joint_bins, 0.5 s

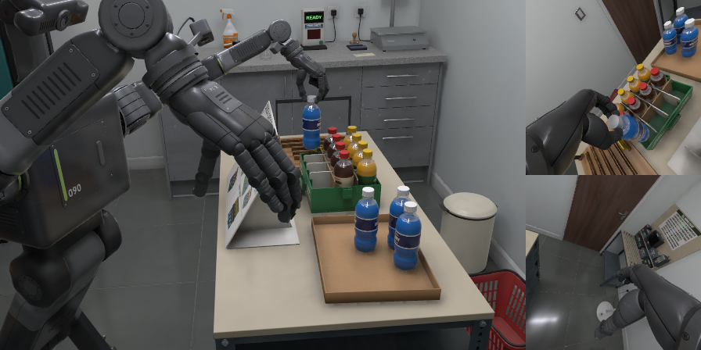R joints 113 39 -72 75 -103 96 -146, 552 -248 459, 0 0 -100, 100 0 0, 96, tips 15 -12 123, 21 106 124, 4 106 125, -13 107 122, -28 104 102. L joints 126 96 -98 65 91 -81 -27, 326 721 274, 0 0 -100, -100 -8 0, 21, tips 15 -29 124, 24 -65 125, 7 -65 124, -10 -42 56, -22 -41 51. Torso joints 364. Base. Camera 782 -719 731, -36 83 -43, 92 38 -4

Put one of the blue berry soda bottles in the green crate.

128 128 128 128 128 128 128 255 128 128 128 128 128 128 128 128 128 128 128 128 128 128 128 116 138 116 137 138 150 126 16 128 128 128 128 128 128 128 128 128 128 128 128 128 128 128 128 128 128 128
